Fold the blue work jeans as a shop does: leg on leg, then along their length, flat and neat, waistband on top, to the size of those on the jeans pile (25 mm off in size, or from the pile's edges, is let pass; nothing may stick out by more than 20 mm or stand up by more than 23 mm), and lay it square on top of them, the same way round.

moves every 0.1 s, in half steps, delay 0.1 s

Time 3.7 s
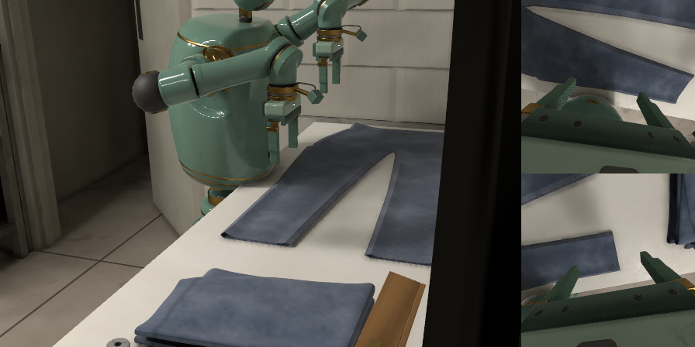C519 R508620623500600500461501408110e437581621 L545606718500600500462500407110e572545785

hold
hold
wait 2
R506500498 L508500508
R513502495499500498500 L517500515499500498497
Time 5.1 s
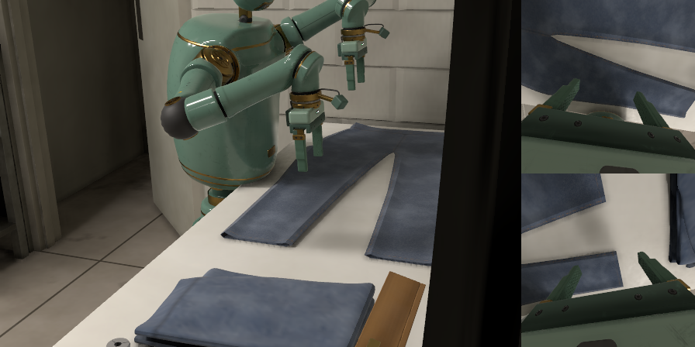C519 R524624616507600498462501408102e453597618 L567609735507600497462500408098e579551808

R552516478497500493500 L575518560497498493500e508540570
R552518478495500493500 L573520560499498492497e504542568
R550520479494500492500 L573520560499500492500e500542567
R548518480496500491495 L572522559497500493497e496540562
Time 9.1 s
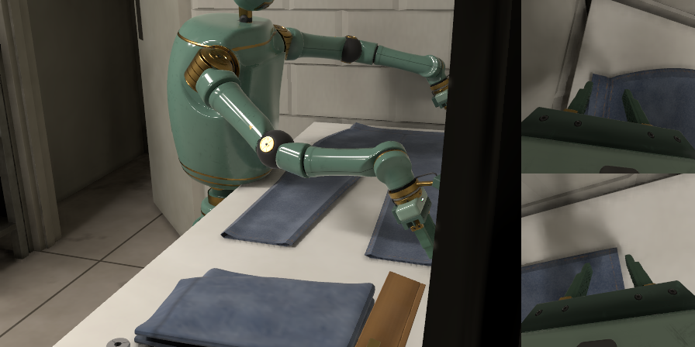C519 R589666588546587481462500407060e504623639 L668666822543588482462500407054e575600847

R503504492 L502518490e506502489
R502504495 L501514491
R500502496 L501510493
hold
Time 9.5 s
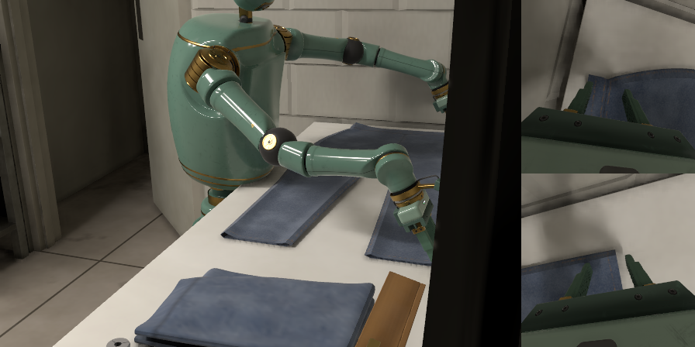C519 R590667586546587482463500407060e505621639 L668670819543588482462500407054e576601844

R499498498
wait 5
L498498501
hold
hold
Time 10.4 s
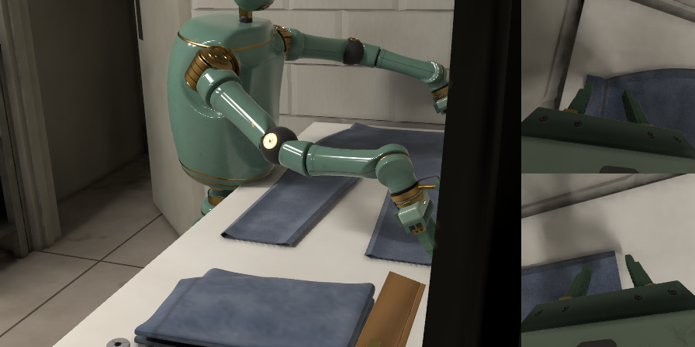C519 R590667586546587481462500407060e506621639 L668670819543588482462500407054e576601844

hold
R500500500 L498500501
R500504500 L498504501
R500506500 L500506500
R498508501 L499508498
R498506501 L499506498
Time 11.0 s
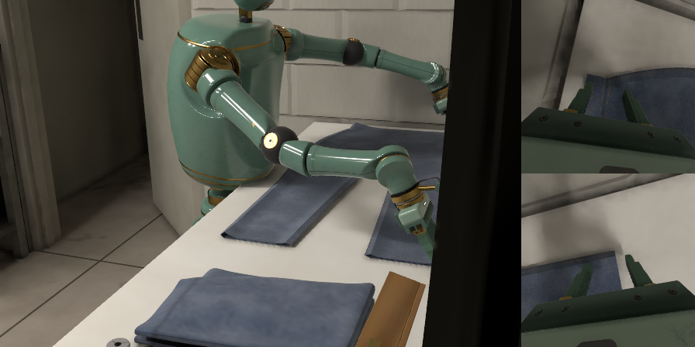C519 R590668586546587481462500407060e506621639 L668672819543588482462500407054e576602843

R498506501 L498506501
R500506500 L498506501
R500506500 L498506501
R498506501 L500506500
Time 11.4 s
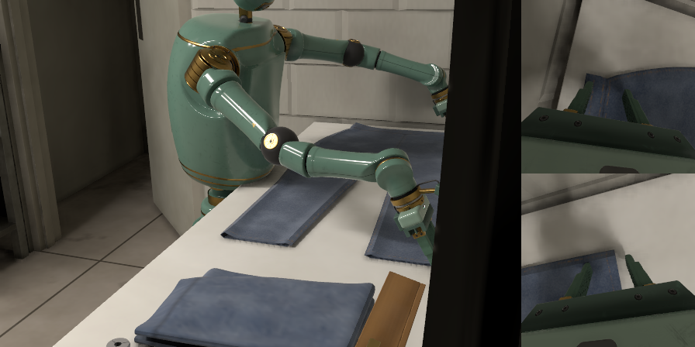C519 R590669586546587481462500407060e506621640 L668673819543588482462500407054e576603843

R498506501 L500508500
R500506500 L498508501
R501506502 L498506501
R499506503 L500506500
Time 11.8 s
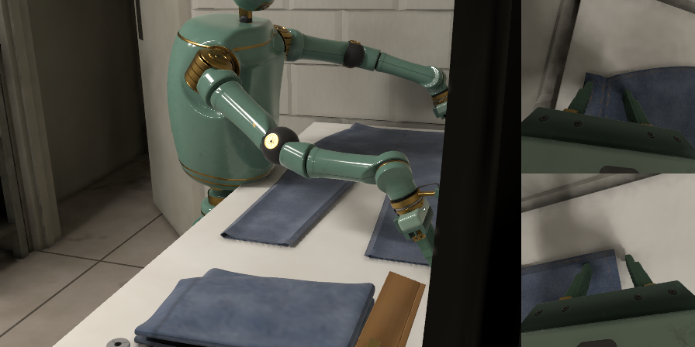C519 R590671586546587481462500407060e507621640 L668675819543588482462500407054e576604842

R498508501 L500508500
hold
R500506500
hold
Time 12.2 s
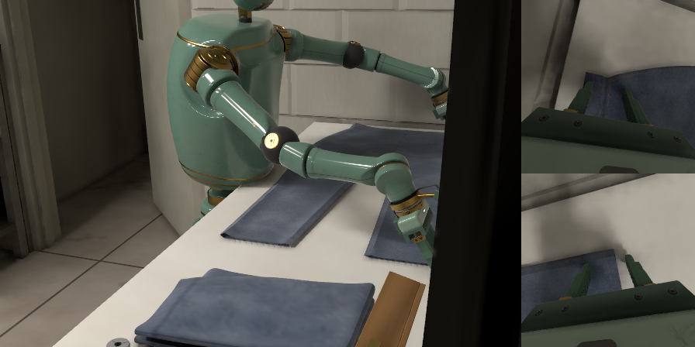C519 R590672586547586481462500407060e507621640 L668675819544588482462500407054e577604842

hold
R498506501498500501494 L498506501500500500494
R499506503 L497506499
R500506504499502503494 L498508494498500501495
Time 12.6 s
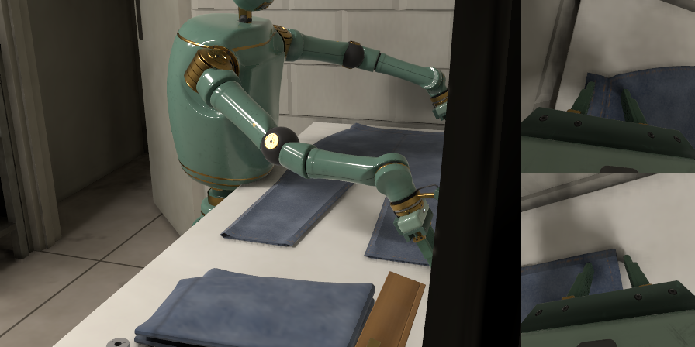C519 R590672586547586481463500407054e506621640 L668675819544588483462501407048e576604842

R502506506 L497506493
R502506506500500500494 L497506493501502502494
R502506506 L497508493
R502506506499500503493 L496508491499500503494
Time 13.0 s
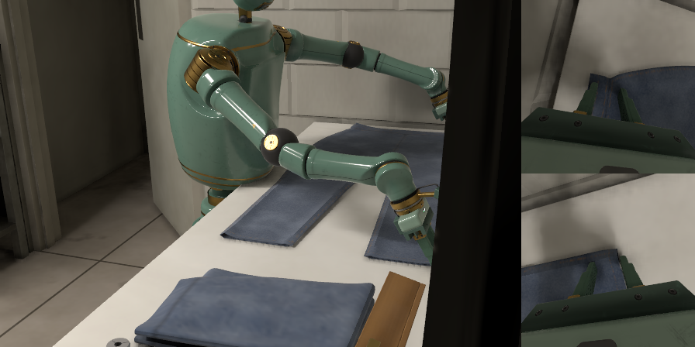C519 R590672587547586481462501408042e506622640 L668675818544588483462501407037e576604843

R503506507499500503500 L496506491
R503508507499500503494 L497506493498500501494
R500508506 L497508493
R500508506500500500494 L494508492501500502494
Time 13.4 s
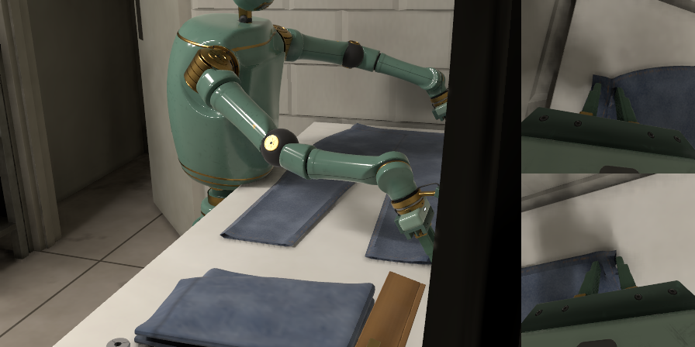C519 R591672589547586481462500408029e506623641 L667675817545588482463500407026e576604843

R502508506 L494508492
R502508506501500502494 L497508493499500503494
R503508507 L497508493
R503508507499500503494 L497508493501502502494
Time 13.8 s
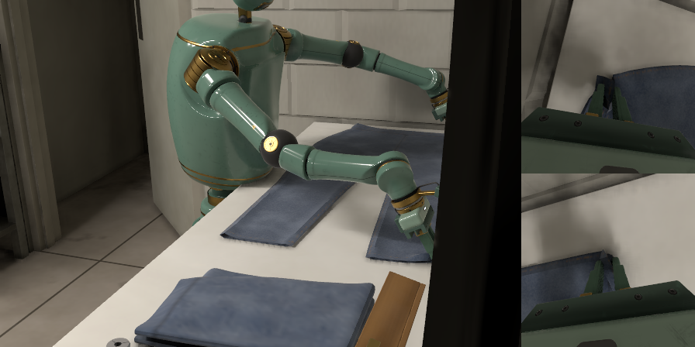C519 R591672589547586481462501408017e506623641 L667675816544588482463500407016e576604843

R501508508 L497508493
R501508508500500500496 L497508493500500500495
R503508507 L497508493
R502510506 L497508493499500503495
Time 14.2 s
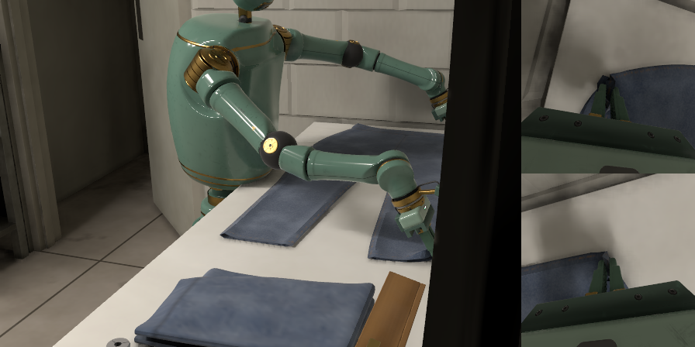C519 R592672591547586481462500408007e505624642 L666675815545588483463501407010e576603843

R503508507 L496508491499502503495
R503508507 L497508493
R502510506
L499510498501500502500
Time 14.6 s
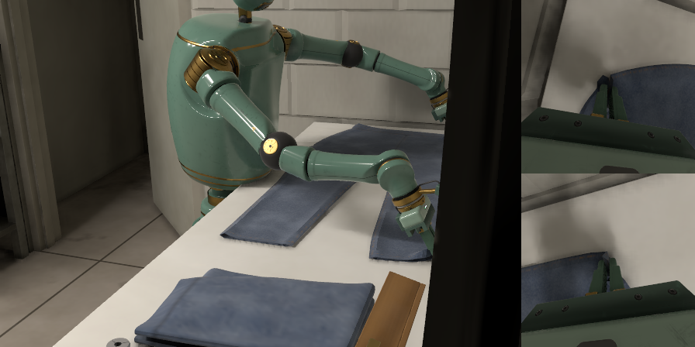C519 R592672592547586481462500408007e506625642 L666675814544588482462500407006e576603843

R499508503
L499508498
hold
hold
R501504502500496504500 L499504498503502501500
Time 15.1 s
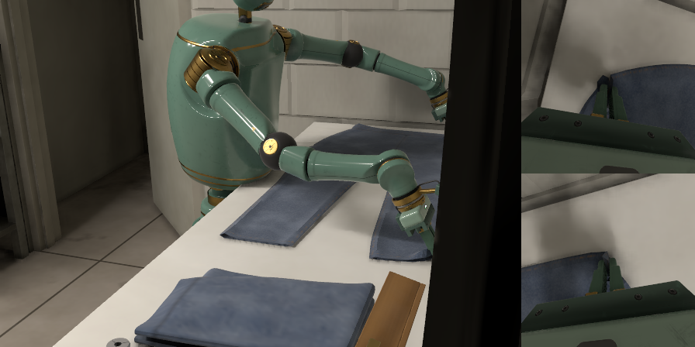C519 R592672592547586481462500408007e505625642 L666675814544588482462500407006e576603843

R499496503500492504500 L497500499505506502500
R499480503499488507500 L497488499508512503500
R496462502498482510500 L496474500510518502500
R494450502496478512495 L494460500512522504500
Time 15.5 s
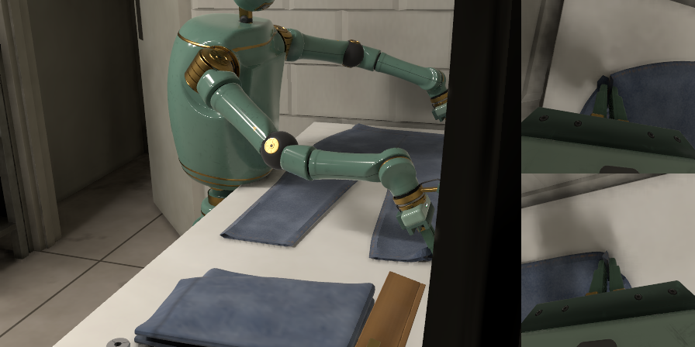C519 R592669592545588483468498405006e507622641 L666674813542589483457503410006e576602843

R491446504496474512500 L490454502515524505500
R487450505496472510500 L488454503515526505500
R485454506496472510500 L486456504512528504500
R480458509496472510500 L485454506512528504490
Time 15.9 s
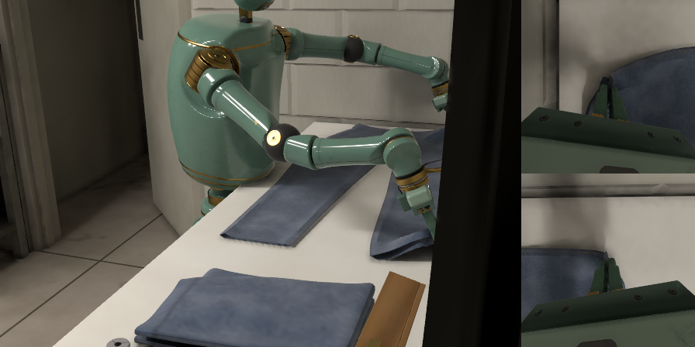C519 R591660593541590487484493401004e508619639 L664666814537592485443510418006e577599844

R475458508496472510500 L482454508514528503500
R472460510498472510500 L478456509514528503500
R470462511498472510500 L476458510513528505500
R468464511498472510500 L475460513513528505500
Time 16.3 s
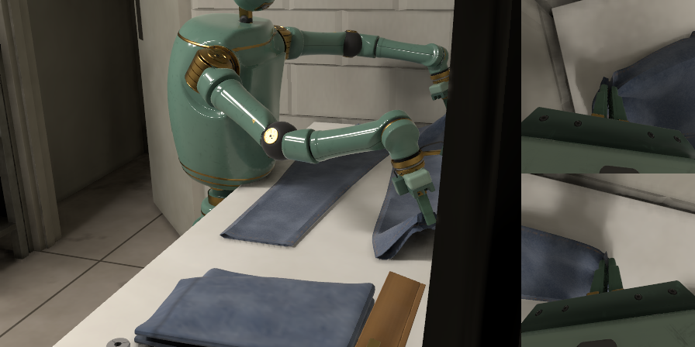C519 R586651595536593492505490401004e506617637 L661656815532594486428515433005e575595847

R463466511498470510500 L473460513513528505500
R458468513499470509500 L469460515512528504500
R454468515499470509500 L466462517512528504500
R452470516499472509500 L464466517512528504500
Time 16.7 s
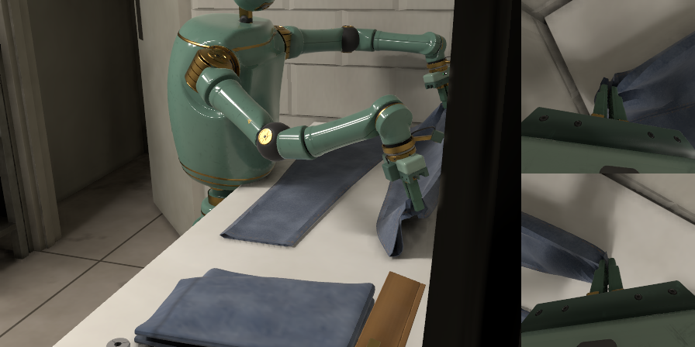C519 R578644599531595498529489405004e502617634 L654647817526596489414517452005e573590852

R453474517499472507500 L464468517511530506500
R451476518500470506500 L462468518511530506500e486480519
R447476518501470508500 L460470519511528506500
R445476519500470506500e454488474 L458472520509528505500
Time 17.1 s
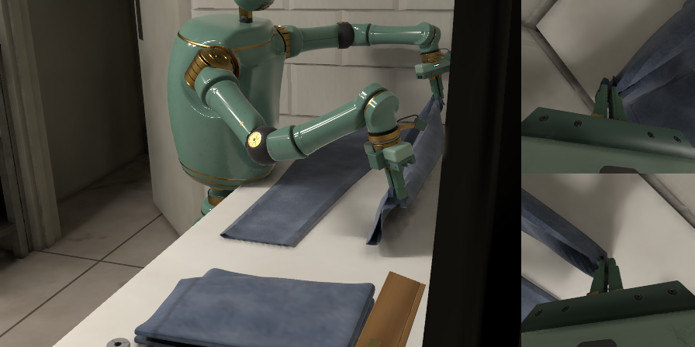C519 R568639603526596503549490414004e495618631 L647641820520598491405517473005e569587857

R441480520500470506500e442480466 L457476520509530507500
R441482520502470506500e441478468 L457480520509530507500
R439486521502470506500e440478471 L457482520509530507500
R439488521502470506500e438474472 L455484523509530505500
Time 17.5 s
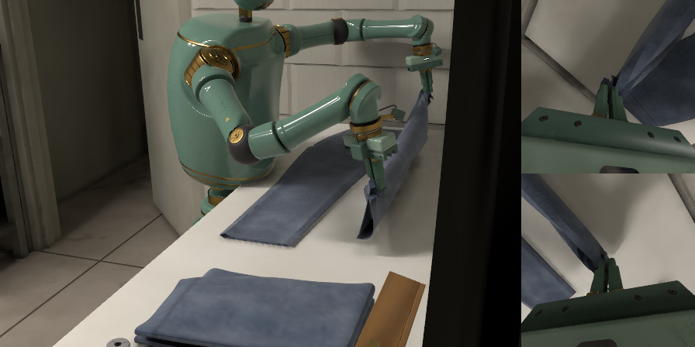C519 R556635608521597509567492426004e482614625 L638636824514599493401513494005e565585861

R438488522504470505500 L454488524509530507500
R436488523504470505500 L454490524508528508500
R437492520503472503500 L455490521508528508500
R442494518502474504500 L458492520507526506500
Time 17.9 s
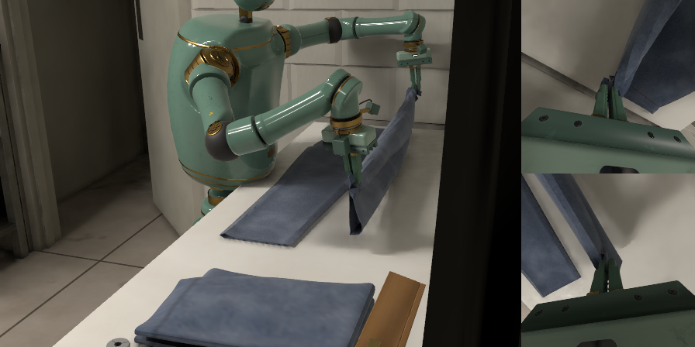C519 R544633613516598514582495442004e470610621 L628634828508600495402509516005e560585866

R451494516502478504500e455474491 L465494519506522504500
R465496510502484504500 L476496515505514502500
R476498506501490502500 L485498511503510503500
R487500501
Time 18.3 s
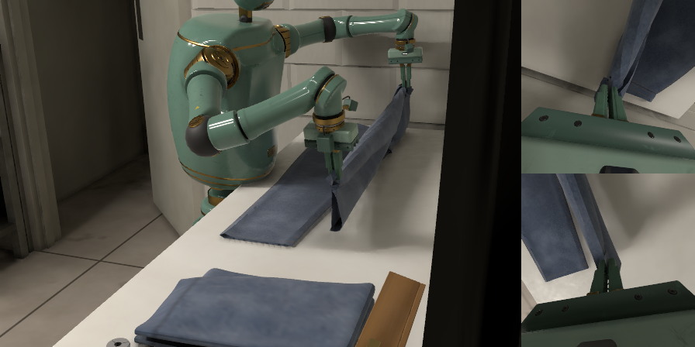C519 R536632616513598517588497454004e463607619 L622633830505600497404506528005e557585868

L498500505
hold
hold
hold
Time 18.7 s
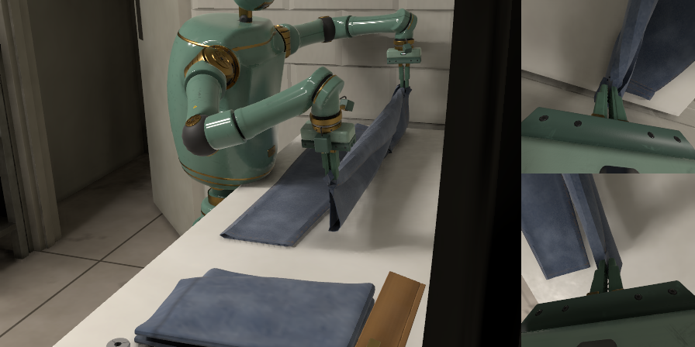C519 R535633617512598518589497455004e462607619 L621633830504600497405504530005e557585869

hold
hold
hold
hold
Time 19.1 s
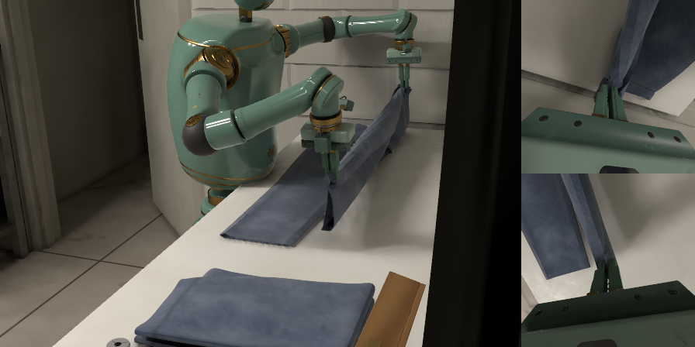C519 R535633617512598518589497455004e462607619 L621633830504600497405504530005e557585869

hold
hold
hold
hold
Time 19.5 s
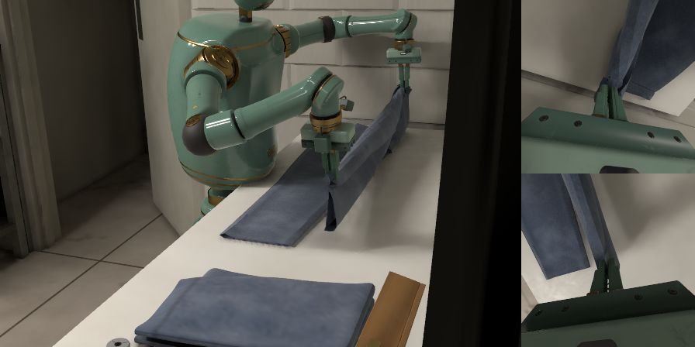C519 R535633617512598518589497455004e462607619 L621633830504600497405504530005e557585869

hold
hold
hold
hold
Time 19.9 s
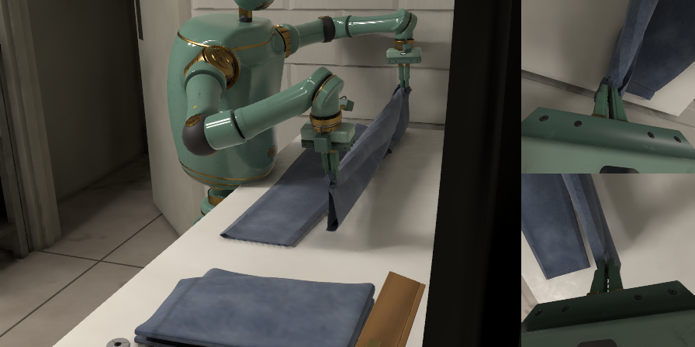C519 R535633617512598518589497455004e462607619 L621633830504600497405504530005e557585869

hold
hold
hold
R491498499498498501500 L496498506502502499500
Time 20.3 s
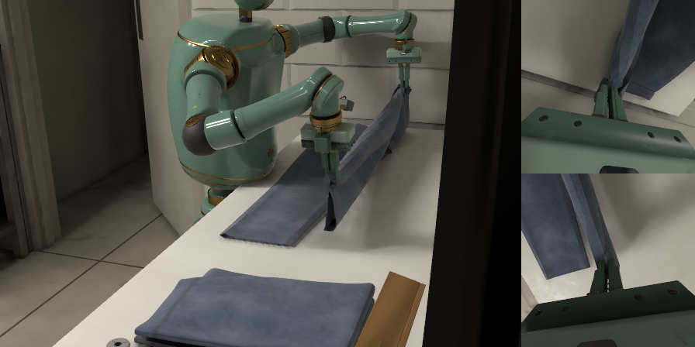C519 R535633617512598518589497455004e462607619 L621633830504600497405504530005e557585869

R484498503500494500500 L490498508504506498500
R471500508500490500500 L482498514504512500500
R460500513499484498500 L473500518503518501500
R447502518501478497500 L465502519503522503500
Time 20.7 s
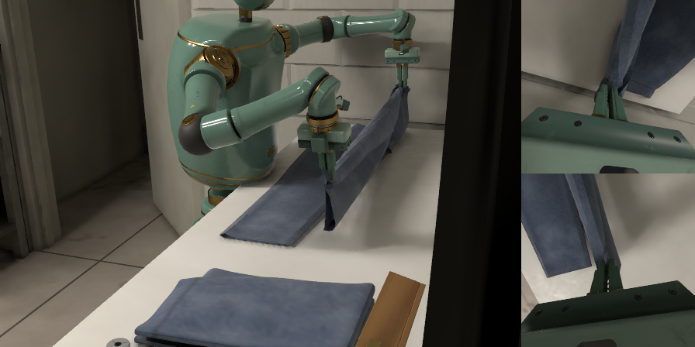C519 R531633618511597519592497460004e457605619 L618633832503600498407504536005e554585871

R439504521501476497500 L459504521505526502500
R438506522501474497500 L457506522505528502500
R438506522501472497500e439484510 L458508524505528502500
R439506521501472497500e449516517 L458510524505528502500
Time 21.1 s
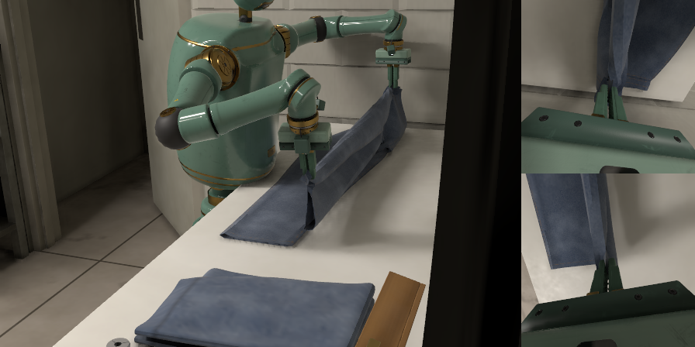C519 R519634623511597522597494477004e443601621 L610634835501600499415501553005e547585875

R439510521498472496500 L457512522503528501500
R437512520497470497500 L457514522503530501500
R437516520496470495500 L457518522503530501500
R441518518496472495500e457530531 L460524523504530498500
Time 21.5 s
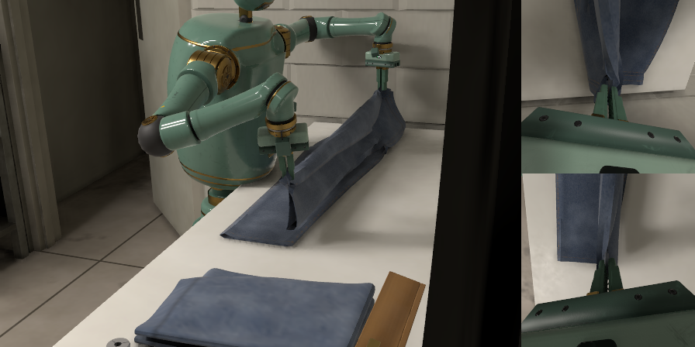C519 R509636628510597524599490495004e436609625 L602637838500600500426500567005e541585878

R442520518496470495500e450516532 L460528523504530498500
R444520517494470496500e450512532 L462528523502530499500
R446522516494470496500e456520536 L464528522502532499500
R448526515494470496500e458520539 L465532521504532498500
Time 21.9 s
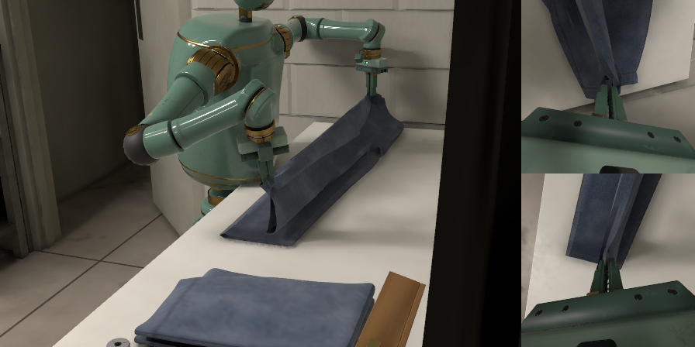C519 R498640633511596524598485516004e426615632 L593642842500600500442500581005e532585881

R449528513494468496500e457518542 L467534520504532498500e464508507
R451530512494468496500e461516540 L470536521504532498500
R457532511494470496500e465518541 L474538520504532498500
R461534510494470496500e469520541 L475540519504532498500
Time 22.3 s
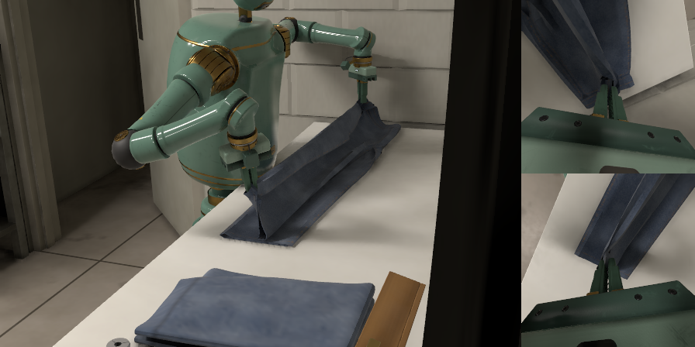C519 R488646637510596525591481537004e417620641 L586649845500600499462501592005e525587883

R464534507493468494500e472520542 L480540519504530498500
R466538506493468494500e477520542 L482542519504532498500
R469538504494470496500e480518541 L485542515504532498500
R474536500494472496500e484516535 L488538514506528498500
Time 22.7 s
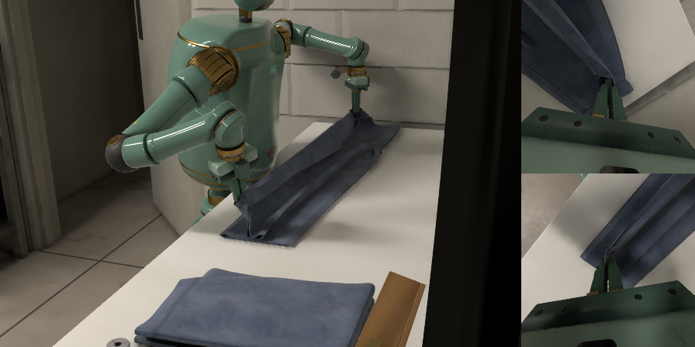C519 R481654640510596525579477556004e411625651 L581658847500600499483501599005e520588884

R478532499494476496500e486512530 L493534514506524498500
R483524496493482499500e491506519 L496526512506518498500
R489514494494490500500e493500509 L500516511503512497500
Re496498502 L502506510503508497500
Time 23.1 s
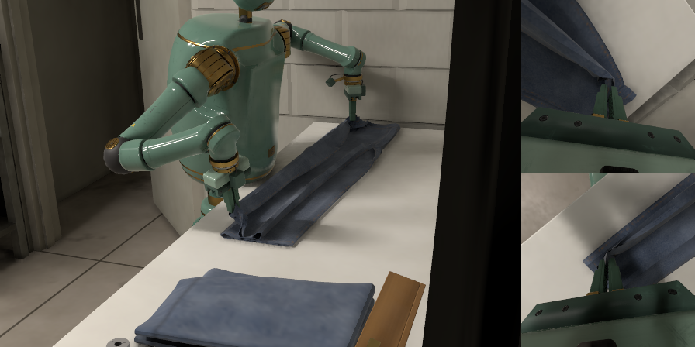C519 R478661641510596525568475569004e409629657 L578665848499600499501501600005e519589884

R494502492494498502500
L504500509506502498500
hold
hold
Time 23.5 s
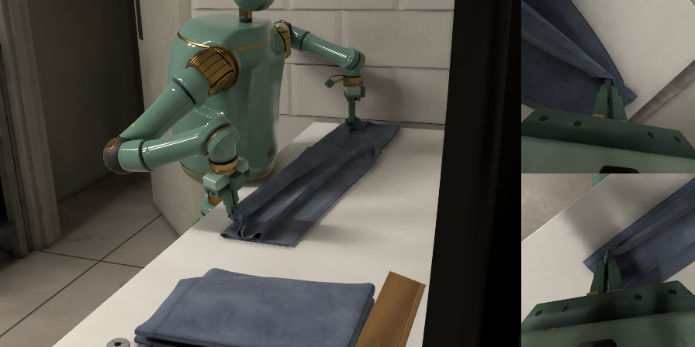C519 R477662641510596526567474570004e408629658 L578666848500600499503501600005e519589884

hold
R500492489 L506494508
R504484488496498502500 L508486508
R512472486498498501500 L512474504504502498500
R519462483499500498500 L517464499502502499500
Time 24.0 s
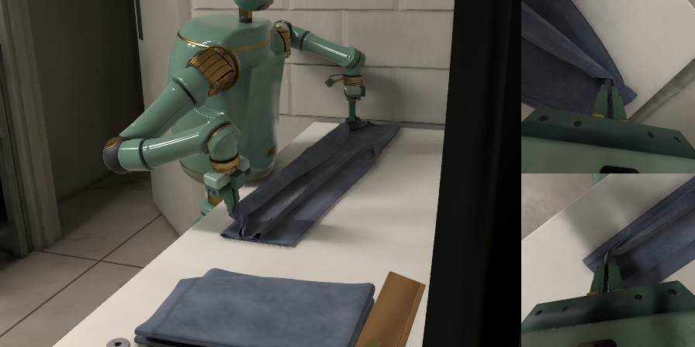C519 R478660641510596526566474570004e409627656 L578665848499600499502501600005e519589884

R529454481501500497500 L524456496500502500500
R535450481503500497500 L528454495500502500500
R543452478504498498500 L534454492499502498500
R546456476506498498500 L536456492499502498500
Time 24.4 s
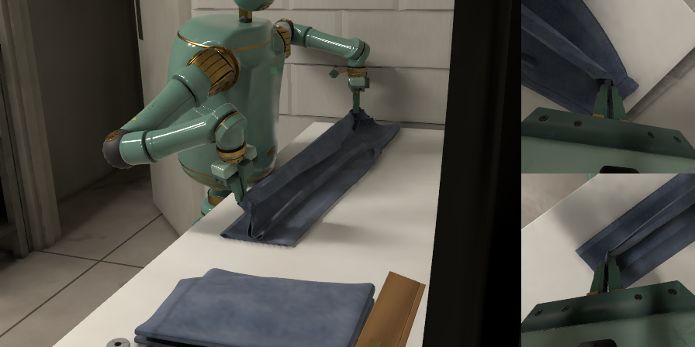C519 R484652639512595529566470569004e412621646 L582656846498600497503503600005e522588884

R550462475505500496500 L538458488498502501500
R553466476505500496500 L542464487498502501500
R556470474505500496500 L546468485
R557476472505500496500 L546472485500502500500
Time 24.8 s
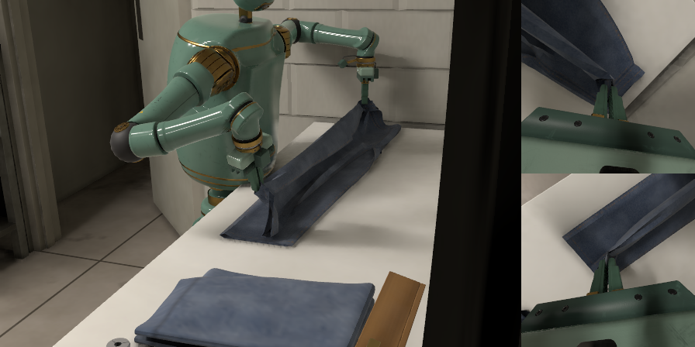C519 R496643635513593535564465568004e422611633 L591647842497600494504506600005e531587882

R559478471505500496500 L548474484498502501500
R560480473505502496500 L549476484497500499500
R560482473505502496500 L550480484497500499500
R560484473505500496500 L550482484497500499500
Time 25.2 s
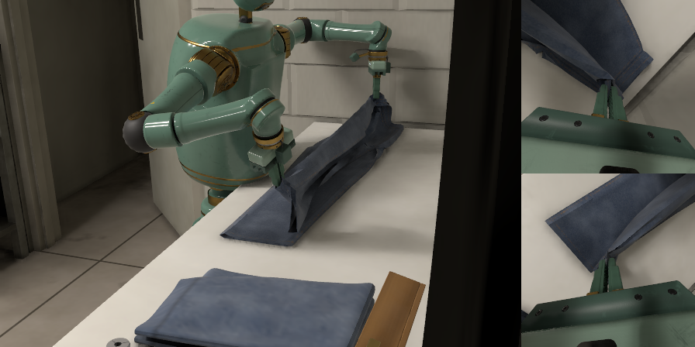C519 R509639630515590540564460566004e432601624 L600642838496600491504509600005e541586878

R560488473507500495500 L548486484498500501500
R559490471507500495500 L547488483496500502500
R558496467506502493500 L543496484
R556502468506502493500 L538504488497500499500
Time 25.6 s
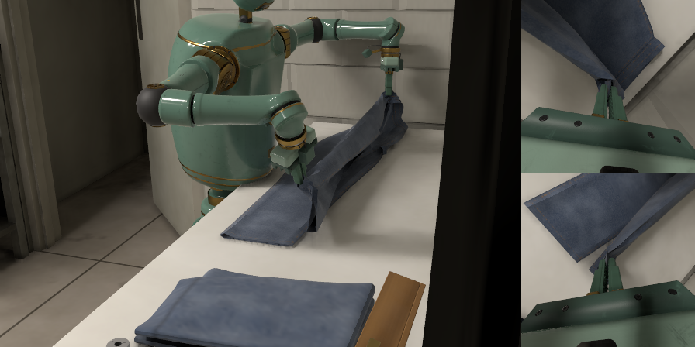C519 R521637625517587546562455564004e444579619 L610640834495599489504512599005e550586873

R551514472508502494500 L531516491496500500500
R542526476510502494500e557494491 L524526494
R512540488510502494500e514532492 L502536504
R481550501510502494500e485540495 L479540513
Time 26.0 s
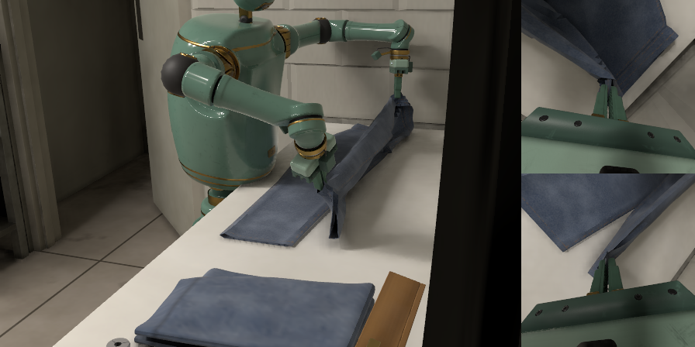C519 R530640621520583552561448560004e455573618 L615643831494599486504514599005e553587871

R463550509508502494500e467536499 L467540518499500498500
R459548511507502495500 L465542519
R455546512 L465542519
R450542515 L465542519
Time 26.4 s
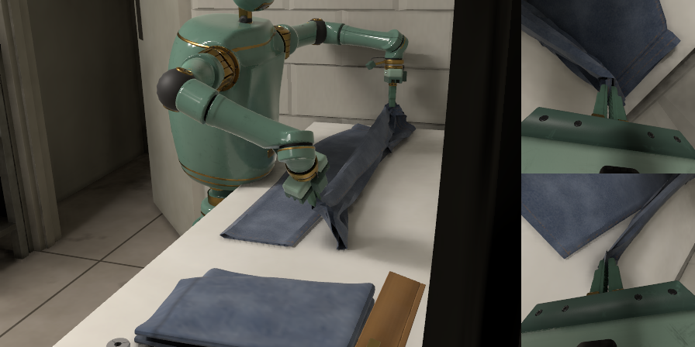C519 R525650623523578557559442556004e450581618 L610652834494599486504515599005e549588874

R447536518 L465538519
R445532519 L465538519
R449526517 L470532517
R454520515 L476528515
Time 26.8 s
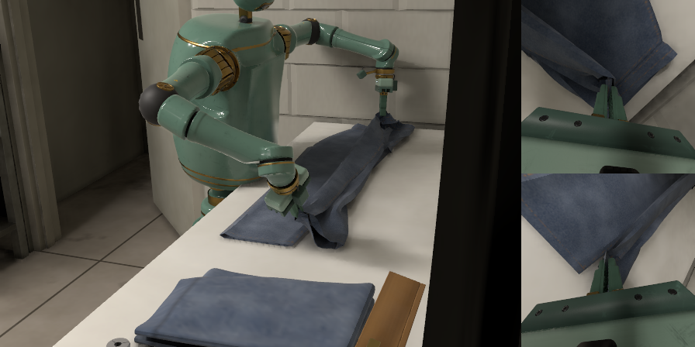C519 R515658627524578558559441555004e439589620 L602660837494599486504515599005e543587877

R465514510 L481520512
R479508507501500502500 L489512509
R490504502
hold
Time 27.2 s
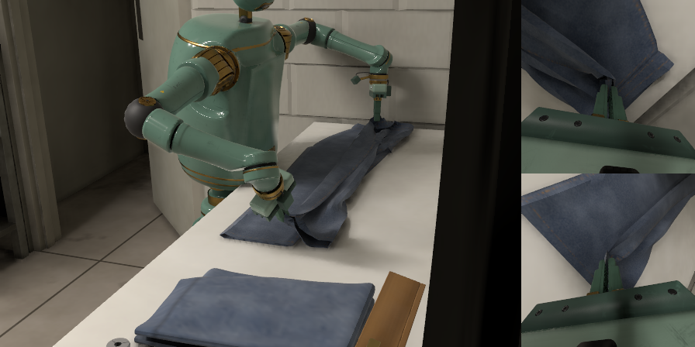C519 R508661629524578558559441555004e430597624 L598665839494599486504515599005e540587878

hold
hold
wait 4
Re494520507
R499500498e493534509
